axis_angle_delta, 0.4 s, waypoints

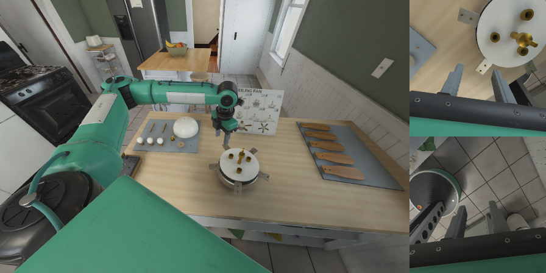R 241 -562 301, 1 0 -100, -2 -100 0, 38. L 530 186 243, 1 0 -100, -47 -88 0, 49. Base. Head 30 45. Camera 124 40 678, 61 35 -71, 50 -87 0

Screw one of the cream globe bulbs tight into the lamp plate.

right position: 0.0 -0.1 0.0
left position: -1.2 10.7 -3.7; rotation: 0.00 0.00 1.00 32.4
base: 0.0 0.0 0.0
